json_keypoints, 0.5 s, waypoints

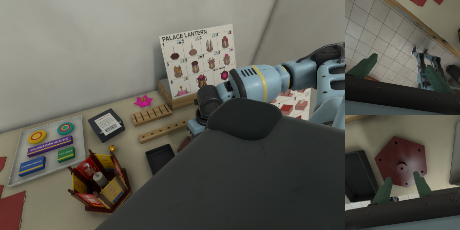R 300 -389 873, -1 1 -100, -32 -95 -1, 50. L 279 403 1147, 0 0 -100, 0 -100 0, 110. Base. Head -45 46. Camera 124 -57 1395, 49 -49 -72, -71 -71 0
{"right": {"points": [300.5, -390.8, 993.1, 310.9, -356.3, 873.4, 288.5, -422.3, 872.8]}, "left": {"points": [278.6, 402.2, 1267.1, 279.3, 337.6, 1146.9, 279.1, 467.6, 1147.3]}, "base": [0.0, 0.0, 0.000], "head": [-0.785, 0.809]}

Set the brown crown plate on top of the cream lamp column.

{"right": {"points": [302.9, -389.7, 925.5, 314.1, -356.3, 805.6, 292.2, -422.5, 805.4]}, "left": {"points": [278.8, 402.2, 1267.0, 279.5, 337.7, 1146.8, 279.2, 467.7, 1147.3]}}
